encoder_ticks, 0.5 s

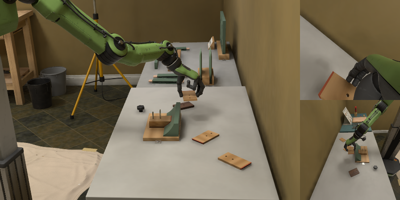R joints 22 36 52 -60 63, 498 -580 130, 0 0 -100, 29 -96 0, 52, tips 15 12 125, 24 79 125, 6 79 125, -10 42 57. Torso joints 936. Base. Camera -1128 -934 771, 88 29 -37, 29 -96 -5
2304,2454,2639,1363,2767,52,15,12,125,24,79,125,6,79,125,-10,42,57,936,0,0,2048

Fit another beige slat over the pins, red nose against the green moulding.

2338,2447,2611,1236,2943,37,16,21,124,23,76,125,6,76,125,-10,42,57,936,0,0,2048
